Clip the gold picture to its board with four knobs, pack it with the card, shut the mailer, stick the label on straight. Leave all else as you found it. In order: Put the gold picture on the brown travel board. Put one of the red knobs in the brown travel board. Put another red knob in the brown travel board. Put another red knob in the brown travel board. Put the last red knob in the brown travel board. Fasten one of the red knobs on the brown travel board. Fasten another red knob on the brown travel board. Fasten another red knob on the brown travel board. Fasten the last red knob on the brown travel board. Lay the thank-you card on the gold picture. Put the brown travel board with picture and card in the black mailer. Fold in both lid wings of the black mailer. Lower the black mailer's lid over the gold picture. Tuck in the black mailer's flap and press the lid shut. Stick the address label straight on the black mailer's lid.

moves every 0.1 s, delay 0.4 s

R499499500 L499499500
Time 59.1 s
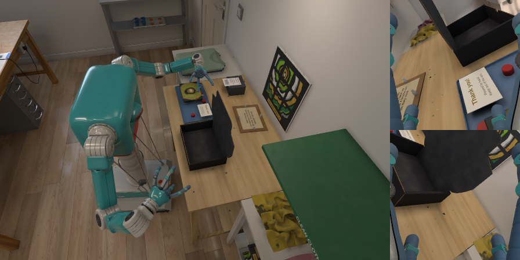C551 R472704351554510583584504445126t500427623i572500623m500572623r428500623e399752329 L505725524510507401405470488126t500573623i573500623m500427623r427500623e430739571

hold
L499498498501500501500
L499496495502501503500
L499494492503502504500
L499493489504503506500
L498493485505503508500
L497492483506503510500e509494498
L496491481507502511500e510493497
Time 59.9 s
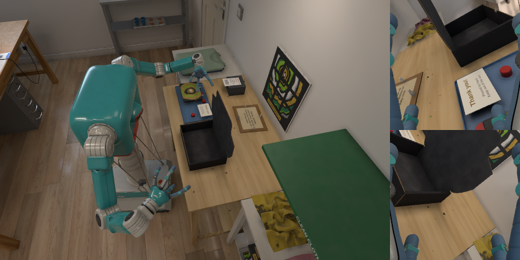C551 R472704351554510583584504445126t500427623i572500623m500572623r428500623e398752329 L505725523509509401406467489126t500573623i573500623m500427623r427500623e431738572

L495490478509502512500e511490499
L494489477511502514500e512487500
L493490476512501515500e513486499
L492490476513499515500e513484499
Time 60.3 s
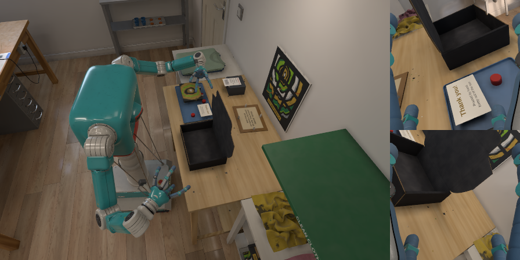C551 R472704351554510583584504445126t500427623i572500623m500572623r428500623e398752329 L504722516502518402411456490126t500573623i573500623m500427623r427500623e434735572

L490491476514498516500e513483499
L489491476516496516500e513482499
L488492476517494515500
L487493477517492515500
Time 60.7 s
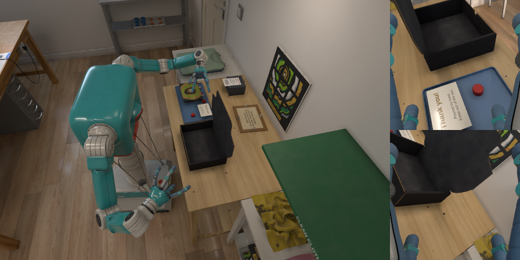C551 R472704351554510583584504445126t500427623i572500623m500572623r428500623e398752329 L502719505495534406422440482126t500573623i573500623m500427623r427500623e440730571

L486494479517490514500
L486496481518488513500
L486497483518485512500
L486497485517483511500
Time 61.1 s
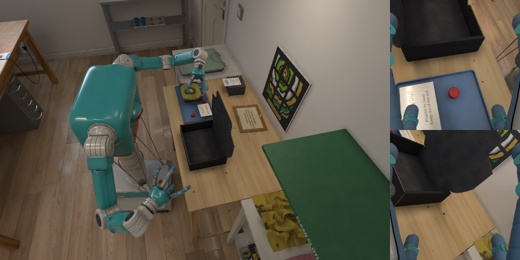C551 R472704351554510583584504445126t500427623i572500623m500572623r428500623e398752329 L496716494490557418443429458126t500573623i573500623m500427623r427500623e447719570

L486498488516482509500
L487499490515481508500e508475498
L487499492513479506500e506474499
L487500494512479504500e505476498
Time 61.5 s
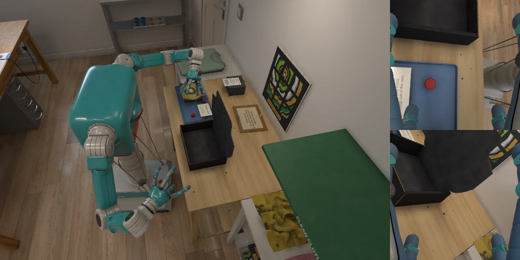C551 R472704351554510583584504445126t500427623i572500623m500572623r428500623e398752329 L491715487493573432465435433126t500573623i573500623m500427623r427500623e451711570

L488500496511479503500e505476497
L489500497509478502500e504476497
L490500498508478501500e503478498
L491500500506479500500e502479497
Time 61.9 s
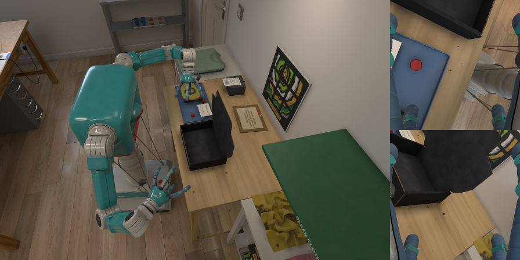C551 R472704351554510583584504445126t500427623i572500623m500572623r428500623e398752329 L486716483502586450495450414126t500573623i573500623m500427623r427500623e455701569

L491500501505480499500e501482499
L492500502504481498500e500482500
L493500503503483498500e500481499
L493499503501484498500e499486499
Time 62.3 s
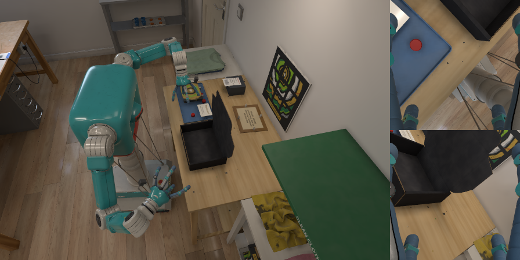C551 R472704351554510583584504445126t500427623i572500623m500572623r428500623e398752329 L482717483514593465525462411126t500573623i573500623m500427623r427500623e456690567

L494499503501486498500e499487499
L495499503501488498500e499487499
L496499502500489498500e499489499
L496499502499491498500e499493499
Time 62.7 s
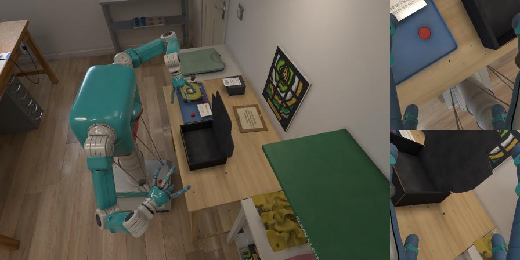C551 R472704351554510583584504445126t500427623i572500623m500572623r428500623e398752329 L479717484525594476548466419126t500573623i573500623m500427623r427500623e457682567

R500499500 L497499502500493498500e499493501
L498499502500495499500
L498499501500497500500
hold
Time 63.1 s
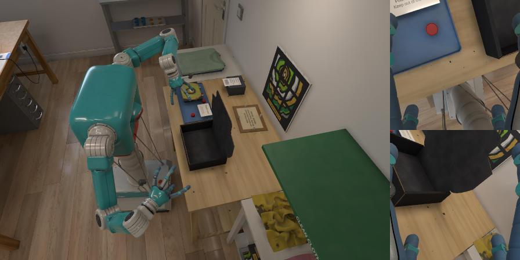C551 R472704351554510583584504445126t500427623i572500623m500572623r428500623e399752329 L477717485532593481561464429126t500573623i573500623m500427623r427500623e456676566

hold
hold
hold
hold
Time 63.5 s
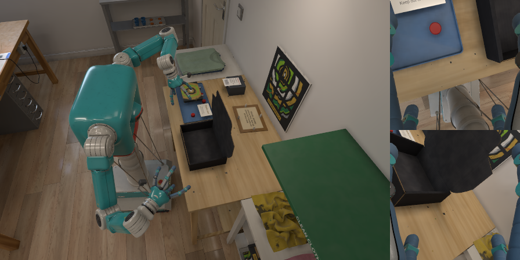C551 R472704351554510583584504445126t500427623i572500623m500572623r428500623e399752329 L477717486535592484565464434126t500573623i573500623m500427623r427500623e456674566

L499498500
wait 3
R499497500 L499496500500500499500
R499492500e500494501 L499491500e501499500
R499485500e500487501 L499485500e501496499
R499479500e500481500 L499480500e501491499
R499475500e501478499 L499475500e500487499
R499474500e501477499 L500474500e500484499
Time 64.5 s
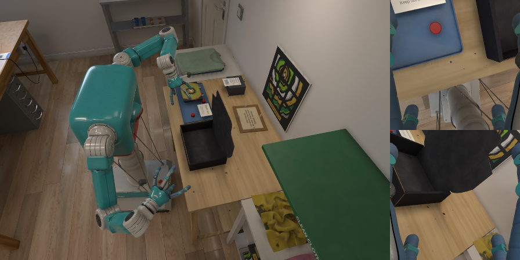C551 R472704351554510583584504445126t500427623i572500623m500572623r428500623e399751329 L477717486535592484565463433126t500573623i573500623m500427623r427500623e456674566

R500475500e501478499 L500475500e500483499
R500478500e500479500 L499478500e500484499
R499479500e499480501 L499479500e499484499
R499479500e499480501 L500479500e499484500
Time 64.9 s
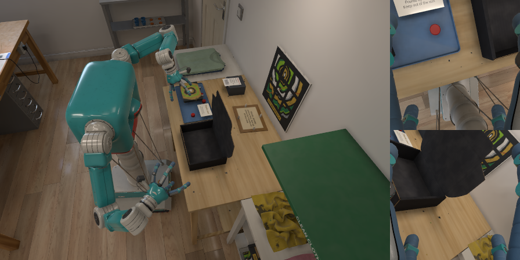C551 R472695351554510583584504445126t500427623i572500623m500572623r428500623e399743329 L476708486535592484565463433126t500573623i573500623m500427623r427500623e456670566

R499478500e500479500 L500478500e500484499
R500478500e499480500 L499478500e500484499
R500479500e499480500 L499479500e500484499
R499480500e499480501 L500480500e500484499
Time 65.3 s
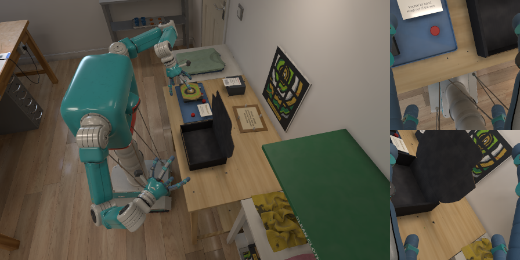C551 R472685351554510583584504445126t500427623i572500623m500572623r428500623e399734329 L476698486535592484565463433126t500573623i573500623m500427623r427500623e456662565

R499479500e499480501 L500479500e500484499
R499480500e499480501 L499479500e500485499
R500483500e497482502 L499483500e500487500
R500489500e497487503 L499490500e500493500
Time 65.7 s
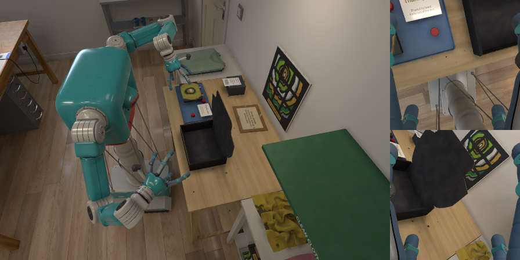C551 R472676351554510583584504445126t500427623i572500623m500572623r428500623e399724328 L476689486535592484565463433126t500573623i573500623m500427623r427500623e456655565

hold
hold
hold
hold
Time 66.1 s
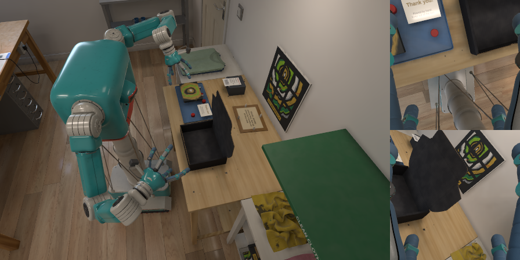C551 R472668351554510583584504445126t500427623i572500623m500572623r428500623e399716329 L477681486535592484565463433126t500573623i573500623m500427623r427500623e456648564

hold
L500498500
Li505500498r495500498
Li512500494r488500494
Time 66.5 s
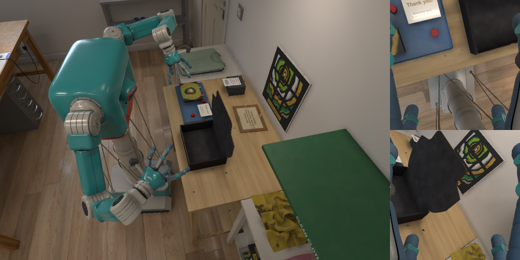C551 R473667351554510583583504445126t500427623i572500623m500572623r428500623e398714329 L477680486535592484565463433126t500573623i573500623m500427623r427500623e456648564

Li516500491r484500491
hold
Li511500492r489500492
Li510500493r490500493
hold
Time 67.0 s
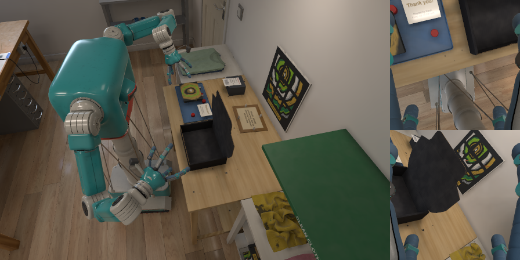C551 R472667351554510583584504445126t500427623i572500623m500572623r428500623e398714329 L477680486535592484565463433126t500573623i577500621m500427623r423500621e456648564

hold
B500500499
B499500495
B498500488
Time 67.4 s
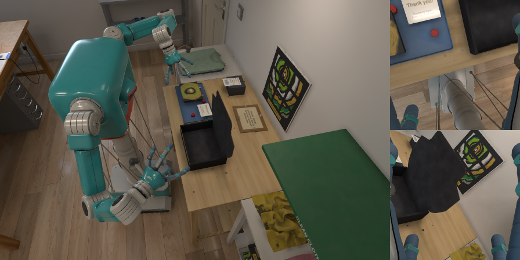C551 R472667351554510583584504445126t500427623i572500623m500572623r428500623e398714329 L477680486535592484565463433126t500573623i593500612m500427623r407500612e456648564

B498500479
B497499471
R498499500 L499498499 B495499465
B495498458
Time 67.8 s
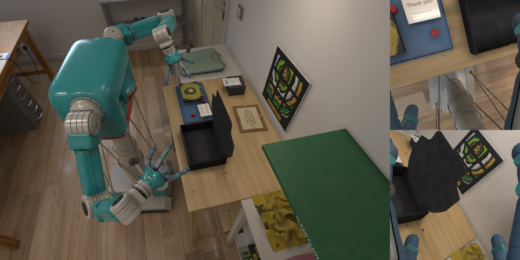C551 R472667351554510583583504445126t500427623i572500623m500572623r428500623e398714329 L477680486535592484565463433126t500573623i595500610m500427623r405500610e456648564

R499499500 B494497451
R500499499 B493496444
B492495436
L499499499 B492493430
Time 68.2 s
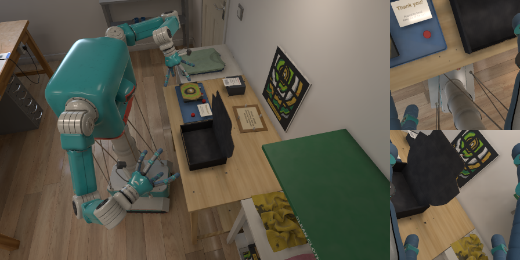C551 R463667346561510579579504439126t500427623i572500623m500572623r428500623e387714329 L477680479534592481559463428126t500573623i595500610m500427623r405500610e463648559

B491492423
R499499499 B491491416
B491489410
B492487406
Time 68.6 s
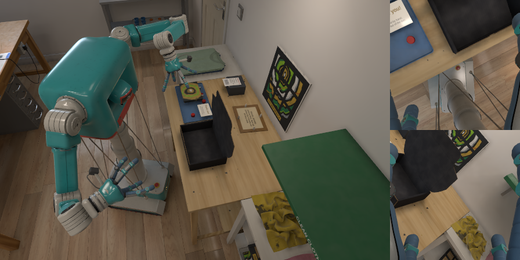C551 R440667335573510568568504427126t500427623i572500623m500572623r428500623e360714333 L477680465530592476547463420126t500573623i595500610m500427623r405500610e478648544

L501499499 B492486401
B492484400
B492482401
B492480402
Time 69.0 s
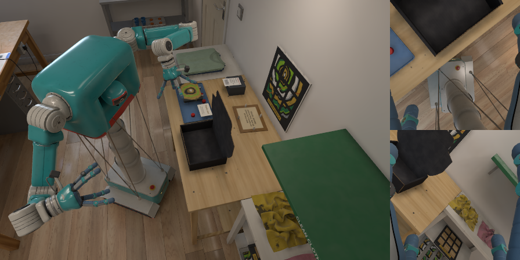C551 R415667329584510554554504416126t500427623i572500623m500572623r428500623e339714339 L474680450526592471532463413126t500573623i595500610m500427623r405500610e488648530

B491478403
B491477403
B491475404
B491473408
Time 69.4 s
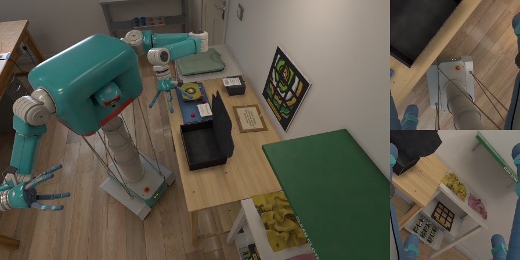C551 R380667327594510532531504405126t500427623i572500623m500572623r428500623e309714355 L468680429518592465509463407126t500573623i595500610m500427623r405500610e500648503

B491471413
B491469418
B491467425
B491466431
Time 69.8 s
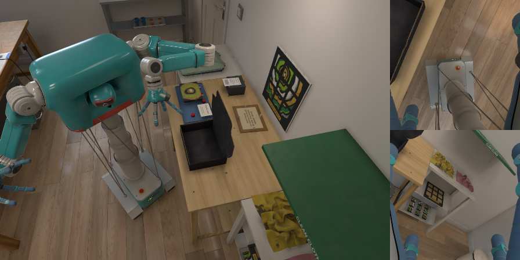C551 R348667332599510508508504400126t500427623i572500623m500572623r428500623e285714377 L457680411509592462487463408126t500573623i595500610m500427623r405500610e506648475

B492464436
B492462444
B493461456
L501499501 B493460462
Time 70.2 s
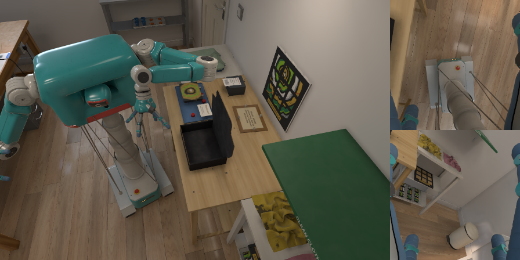C551 R322667342599510488488504401126t500427623i572500623m500572623r428500623e270714399 L445680397501592461469463412126t500573623i595500610m500427623r405500610e506648450

R500499500 B494458472
B494457483
L500499501 B495456492
R501498500 B496456500
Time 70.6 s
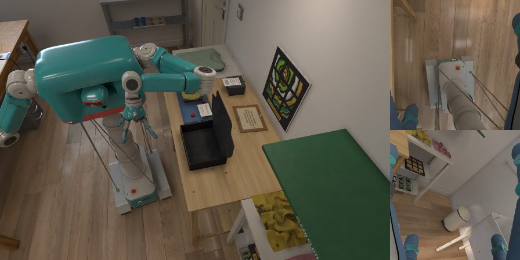C551 R304667353596510473473504404126t500427623i572500623m500572623r428500623e262714417 L434680388495592461456463418126t500573623i595500610m500427623r405500610e503648431

B500455510
R500499501 B506455522
B512456544
R502500497 L502500498 B517457561
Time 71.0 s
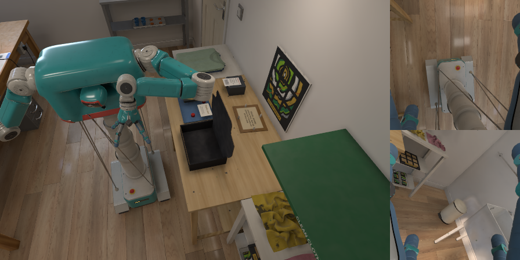C551 R298667357594510467467504406126t500427623i572500623m500572623r428500623e260714424 L430680384493592462451463421126t500573623i595500610m500427623r405500610e501648423

R502499499 L502499500500499501500 B522458572
L501499501 B527460581
R501499499 B531463589
B534465596
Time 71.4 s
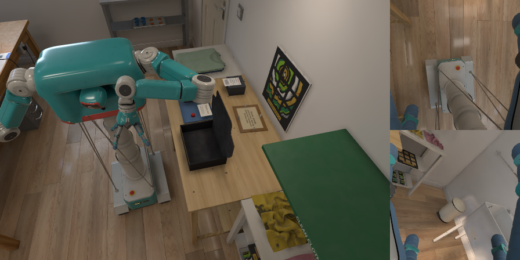C551 R299667353594510467467504406126t500427623i572500623m500572623r428500623e261714420 L431680381493592462451463421126t500573623i595500610m500427623r405500610e502648419

R501499499 B536467601
B538471604
R501499500500499500500 L501499501 B540474607
B542477610
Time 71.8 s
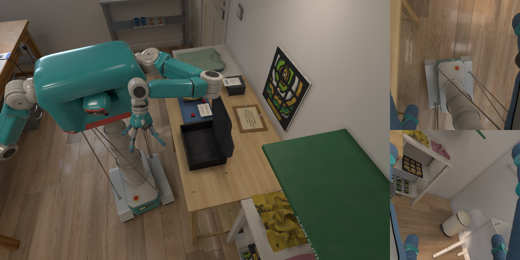C551 R320667331598510481481504402126t500427623i572500623m500572623r428500623e272714392 L446680379498592461464463415126t500573623i595500610m500427623r405500610e511648428

B542481611
B542484609
R500498501 B542488606
B542491604
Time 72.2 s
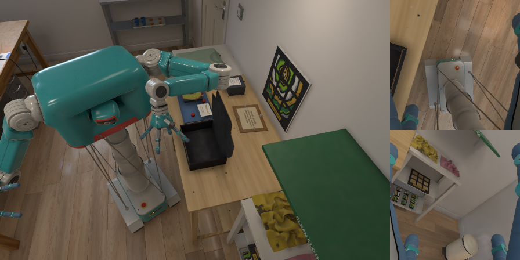C551 R356667306599510504503504400126t500427623i572500623m500572623r428500623e295714354 L468680380506592461483463409126t500573623i595500610m500427623r405500610e521648441

B540494601
B537497596
R499499501 B535500588
B532502575
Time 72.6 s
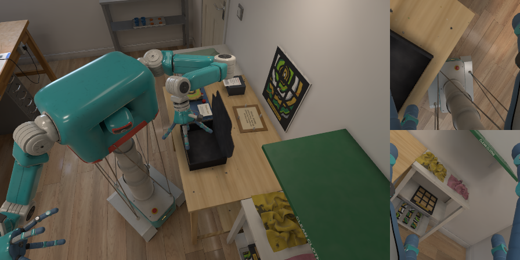C551 R399667287596510528527504404126t500427623i572500623m500572623r428500623e329714319 L491680386515592464505463407126t500573623i595500610m500427623r405500610e527648458

R500499501500501500500 L501499500 B528504562
B523506549
R498498500 B518507531
R498498500 B513509514
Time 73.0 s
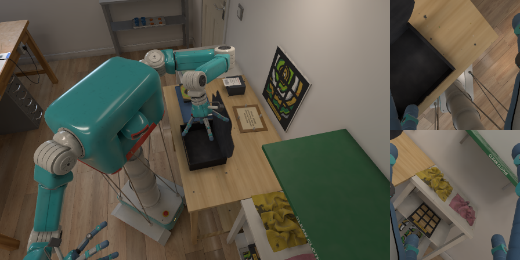C551 R441667280587510548548504412126t500427623i572500623m500572623r428500623e366714296 L509680396523592468526463411126t500573623i595500610m500427623r405500610e528648475

R497499499 L499499499 B508510502
hold
R496498501
L498498501
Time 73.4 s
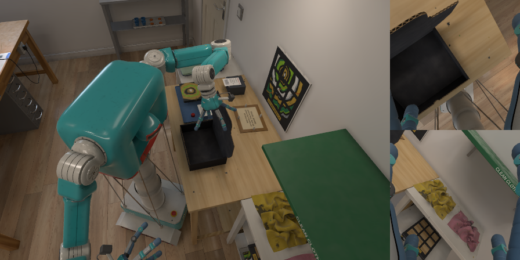C551 R471667281579510561561505421126t500427623i572500623m500572623r428500623e393714285 L519680406528592472540463416126t500573623i595500610m500427623r405500610e525648488

hold
hold
hold
hold
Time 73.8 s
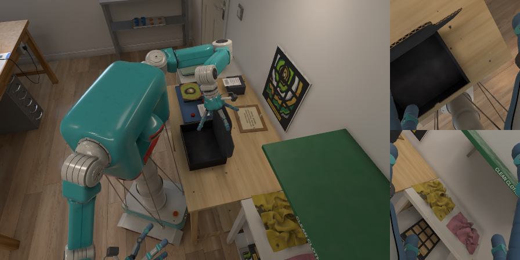C551 R473667280578510561561504421126t500427623i572500623m500572623r428500623e396714284 L521680406528592473540463416126t500573623i595500610m500427623r405500610e527648487

hold
hold
L513485511501497503500 B500500500
L526472522502493505500
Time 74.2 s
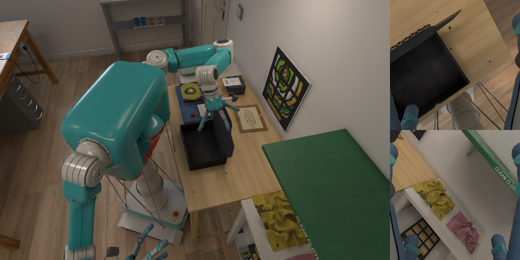C551 R473667280579510561561505421126t500427623i572500623m500572623r428500623e395714284 L521680406528592473540463416126t500573623i595500610m500427623r405500610e528648487

L534475530502491506500
L533484534502490506500
L532495536502489506500
L533506537502489506500
